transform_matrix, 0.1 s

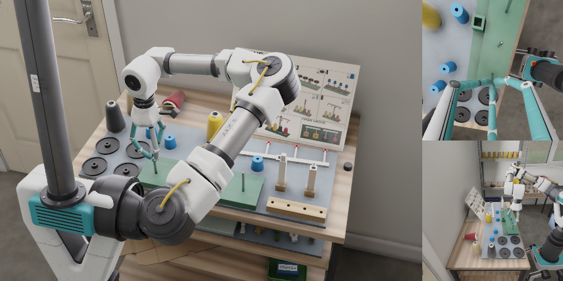R 445 -11 109, 0 2 -100, -94 34 0, 6, tips 0 -12 199, 9 4 199, -6 3 199. Base. Camera -488 -485 1103, 70 22 -68, 26 -96 -4
matrix: -0.336 -0.942 0.004 0.445 -0.942 0.336 0.017 -0.011 -0.017 0.002 -1.000 0.109; gripper: 0.006; thumb: 0.000 -0.012 0.199; index: 0.009 0.004 0.199; middle: -0.006 0.003 0.199
base: 0.000 0.000 0.000

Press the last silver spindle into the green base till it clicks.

matrix: -0.336 -0.942 0.006 0.446 -0.942 0.336 0.006 -0.013 -0.008 -0.004 -1.000 0.126; gripper: 0.010; thumb: 0.000 -0.013 0.199; index: 0.010 0.005 0.200; middle: -0.008 0.004 0.199
